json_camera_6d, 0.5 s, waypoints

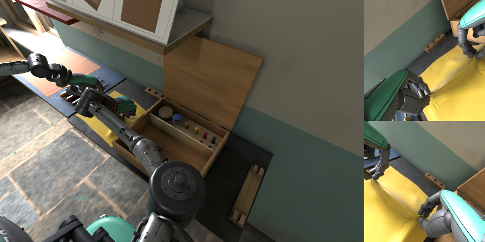R -227 -14 671, -11 58 81, 48 -68 55, 3, tips 16 40 122, 24 56 124, 6 60 124, -10 43 56, -22 42 51. L -363 -94 729, 3 67 74, -71 54 -46, 0, tips 16 -42 122, 23 -55 124, 6 -59 123, -10 -43 56, -22 -42 51. Base. Camera 566, 3 -62 -78
{"right": {"position": [-0.227, -0.014, 0.671], "rotation": [-0.873, -0.444, 0.204, 0.477, -0.684, 0.552], "gripper": 0.003, "thumb": [0.016, 0.040, 0.122], "index": [0.024, 0.056, 0.124], "middle": [0.006, 0.060, 0.124], "ring": [-0.010, 0.043, 0.056], "little": [-0.022, 0.042, 0.051]}, "left": {"position": [-0.363, -0.094, 0.729], "rotation": [0.707, 0.505, -0.495, -0.706, 0.538, -0.460], "gripper": 0.000, "thumb": [0.016, -0.042, 0.122], "index": [0.023, -0.055, 0.124], "middle": [0.006, -0.059, 0.123], "ring": [-0.010, -0.043, 0.056], "little": [-0.022, -0.042, 0.051]}, "base": [0.000, 0.000, 0.000]}

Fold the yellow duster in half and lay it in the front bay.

{"right": {"position": [-0.227, -0.046, 0.626], "rotation": [-0.869, -0.449, 0.208, 0.484, -0.684, 0.546], "gripper": 0.000, "thumb": [0.016, 0.043, 0.121], "index": [0.023, 0.054, 0.123], "middle": [0.006, 0.059, 0.124], "ring": [-0.010, 0.042, 0.056], "little": [-0.021, 0.041, 0.052]}, "left": {"position": [-0.363, -0.125, 0.684], "rotation": [0.707, 0.506, -0.494, -0.706, 0.545, -0.452], "gripper": 0.000, "thumb": [0.016, -0.045, 0.121], "index": [0.023, -0.053, 0.123], "middle": [0.006, -0.059, 0.123], "ring": [-0.011, -0.042, 0.057], "little": [-0.022, -0.042, 0.051]}, "base": [0.000, 0.000, 0.000]}
